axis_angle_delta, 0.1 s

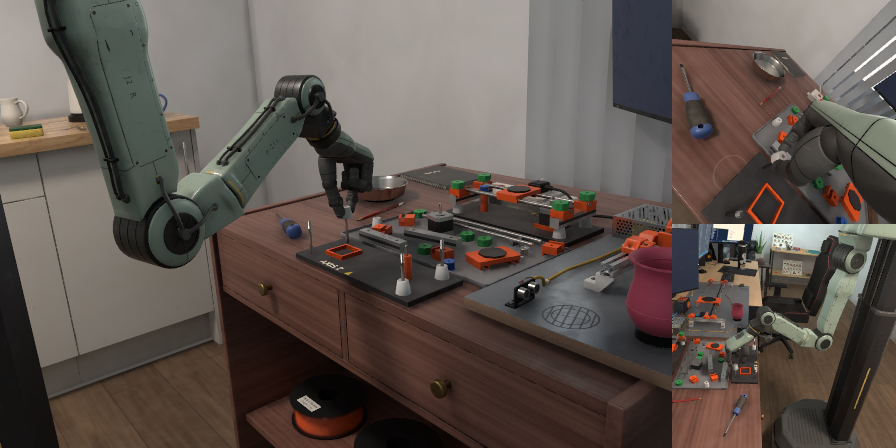R 533 171 88, 2 -1 -100, 95 33 1, 5, tips 20 40 149, 21 73 150, 8 53 75, -14 51 67. Base. Camera -92 -809 412, 50 81 -30, 84 -54 -6

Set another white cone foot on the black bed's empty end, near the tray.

position: 0.0 0.0 -2.8; gripper: 0.0; thumb: 0.2 1.7 -0.5; index: 0.2 -1.6 -0.5; middle: 0.0 0.0 0.0; ring: 0.0 0.0 0.0
base: 0.0 0.0 0.0
